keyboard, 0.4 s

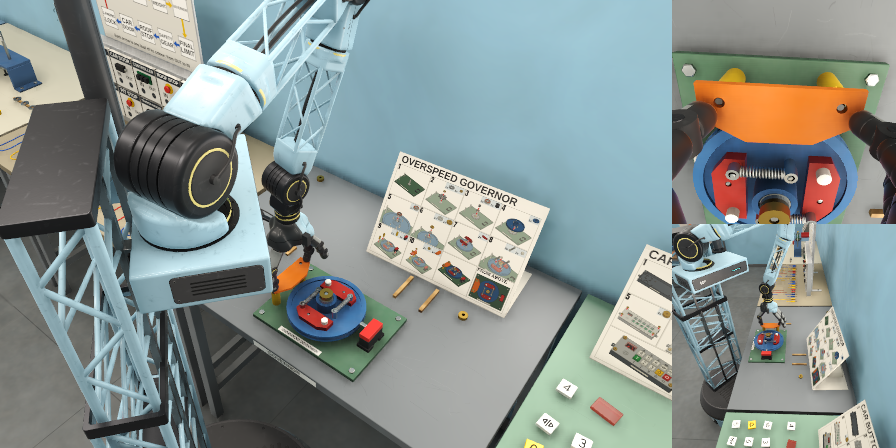R -113 1054 1031, -1 100 0, 61 0 79, 103, tips 0 -64 177, 30 99 175, 0 62 178, -30 99 175. Base. Camera 1151, 0 66 75, 100 0 0

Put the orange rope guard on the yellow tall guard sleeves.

> f1 x15
